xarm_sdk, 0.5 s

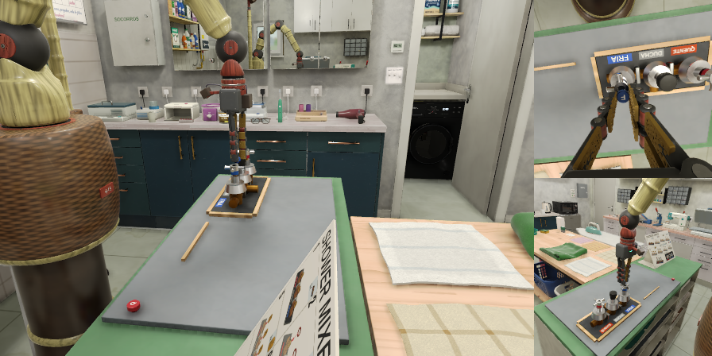R 553 99 1053, 0 0 -100, 8 100 0, 20. Base. Camera 777 -818 1307, -14 93 -33, 99 14 -2
arm.set_servo_cartesian([552.7, 99.0, 1053.1, -179.7, 0.1, 175.2])
arm.set_gripper_position(126)
base.move(0.0, 0.0, 0.0)

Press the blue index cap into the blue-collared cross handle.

arm.set_servo_cartesian([546.3, 96.6, 1041.4, -179.9, 0.3, 175.9])
arm.set_gripper_position(86)
base.move(0.1, 0.0, 0.0)
